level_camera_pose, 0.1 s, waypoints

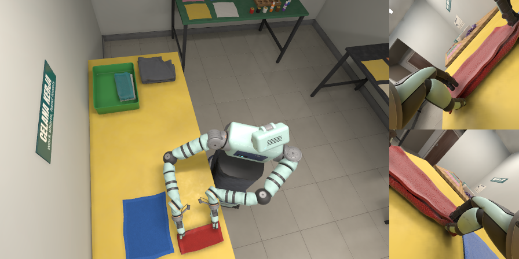R 59 1507 131, 8 94 -33, 20 -34 -92, 3, tips 13 29 105, 18 44 106, 3 45 105. L 250 1505 194, 7 94 -33, -19 34 92, 30, tips 13 -18 104, 18 -61 105, 4 -61 105. Base. Camera 1532, 8 87 49, 100 -9 0
R515877283508594467520466408003t500500500i500500500m500500500 L562876299507594467481534592030t500500500i500500500m500500500 B500500500

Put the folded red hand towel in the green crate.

R515876283508594467520466408000t501517494i499490496m501495498 L562876299507594466481534592030t500501500 B500501500
